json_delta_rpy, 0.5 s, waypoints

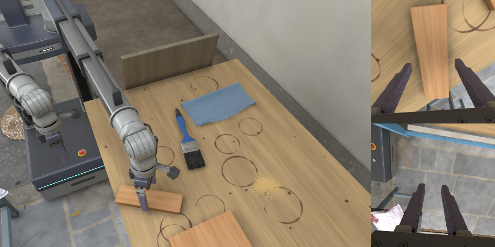R 653 41 823, 0 0 -100, 100 5 0, 30. L 905 245 823, 0 0 -100, 82 -57 0, 80. Camera 1316 160 1602, -60 29 -75, 43 90 1

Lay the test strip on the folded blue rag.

{"right": {"position": {"x": 0.2, "y": 0.7, "z": -4.0}}, "left": {"position": {"x": -0.2, "y": 0.5, "z": -3.3}, "rotation": {"roll": 0.0, "pitch": -0.1, "yaw": 0.1}}}
